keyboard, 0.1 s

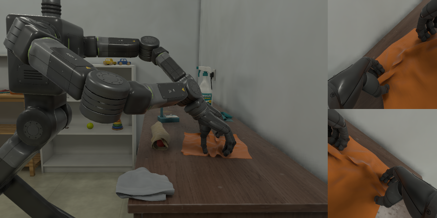R 176 292 836, 1 100 5, 100 -1 0, 49, tips 15 13 125, 21 77 125, 4 77 125, -13 73 122, -28 75 109. L 193 293 1026, 0 100 -5, -99 1 16, 39, tips 15 -21 124, 21 -74 125, 4 -75 124, -12 -72 121, -28 -74 109. Base. Camera 1108, 0 18 98, 100 -1 0

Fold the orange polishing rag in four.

R> x16 thumb 0 1 1 index 0 -2 1 middle 0 -1 1 little 0 -1 0 L> x11 middle 0 2 0 ring 0 1 0 little 0 2 0
